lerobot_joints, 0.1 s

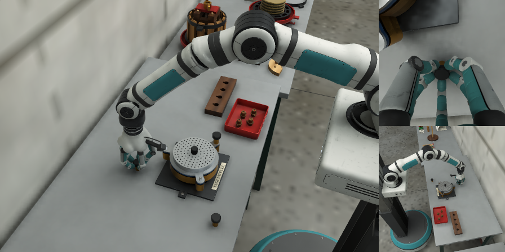R joints -14 67 67 0 46 -17, 702 163 41, 0 0 -100, 85 52 0, 27, tips 0 -21 147, 20 -6 147, 13 17 147, -13 18 147, -21 -6 147. Torso joints 833. Base. Camera 230 870 1010, 27 -67 -69, -92 -39 2
{"j1.pos": -14.3, "j2.pos": 66.6, "j3.pos": 66.9, "j4.pos": -0.3, "j5.pos": 46.2, "j6.pos": -17.1, "grip.pos": 17, "thumb_x.pos": 0.0, "thumb_y.pos": -21.1, "thumb_z.pos": 146.9, "index_x.pos": 20.2, "index_y.pos": -6.4, "index_z.pos": 146.9, "middle_x.pos": 12.6, "middle_y.pos": 17.5, "middle_z.pos": 147.2, "ring_x.pos": -12.9, "ring_y.pos": 17.8, "ring_z.pos": 146.7, "little_x.pos": -20.5, "little_y.pos": -6.3, "little_z.pos": 147.0, "t1.pos": 833.1, "forward.pos": 0.0, "left.pos": 0.0, "turn_left.pos": 0.0}

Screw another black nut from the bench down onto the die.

{"j1.pos": -14.3, "j2.pos": 66.6, "j3.pos": 67.0, "j4.pos": -0.3, "j5.pos": 46.2, "j6.pos": -17.1, "grip.pos": 6, "thumb_x.pos": 0.0, "thumb_y.pos": -3.1, "thumb_z.pos": 135.9, "index_x.pos": -4.8, "index_y.pos": 1.6, "index_z.pos": 129.9, "middle_x.pos": -3.4, "middle_y.pos": -4.5, "middle_z.pos": 129.2, "ring_x.pos": 3.1, "ring_y.pos": -3.2, "ring_z.pos": 129.7, "little_x.pos": 5.5, "little_y.pos": 1.7, "little_z.pos": 130.0, "t1.pos": 833.0, "forward.pos": 0.0, "left.pos": 0.0, "turn_left.pos": 0.0}
